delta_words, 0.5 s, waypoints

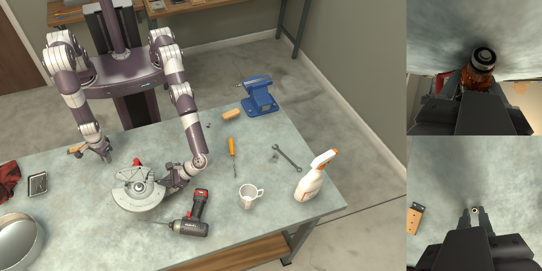R -468 1077 734, 0 100 0, 87 0 -50, 22. L -205 1074 585, -76 62 -17, 13 -11 -99, 62. Base. Camera 2007, -3 78 62, 100 3 0

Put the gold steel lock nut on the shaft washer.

R down 19 cw 1 L right 0 tipaway 0 close 10 B500500500
